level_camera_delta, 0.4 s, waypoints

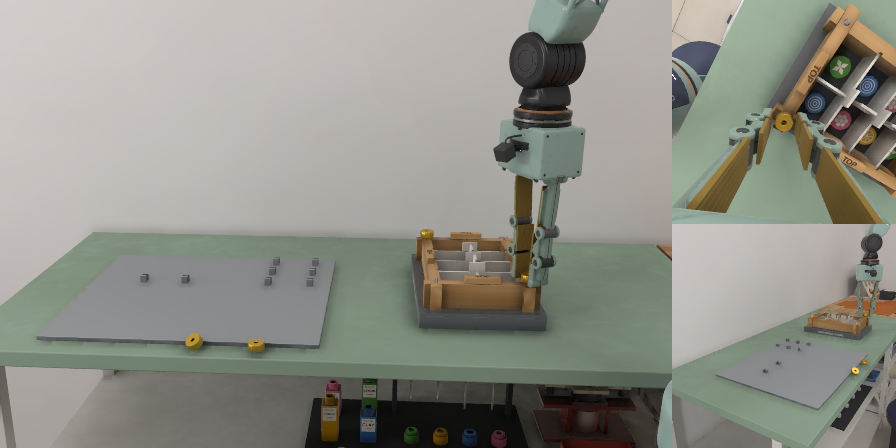R 324 427 1166, 0 100 0, -35 0 94, 35. Base. Camera 530, 0 29 96, 100 0 0

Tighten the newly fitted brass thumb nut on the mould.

R499500500500423500500
